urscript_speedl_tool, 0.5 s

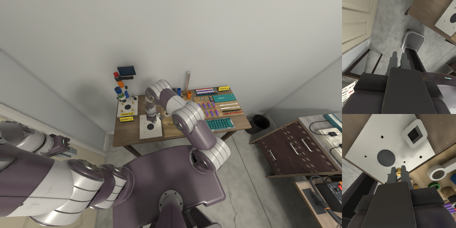R -135 821 429, 1 100 -1, 38 0 93, 15. L -435 514 109, 0 100 0, 91 0 41, 13. Base. Camera 892, 0 86 52, 100 0 0

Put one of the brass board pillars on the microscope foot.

speedl(in_tool([0.150, -0.052, 0.031, -0.01, 0.00, 0.00]), a=5) # right
rq_move(254) # right
speedl(in_tool([0.000, -0.001, 0.000, 0.00, 0.00, 0.00]), a=5) # left
rq_move(220) # left
set_base([0.000, 0.000, 0.000])
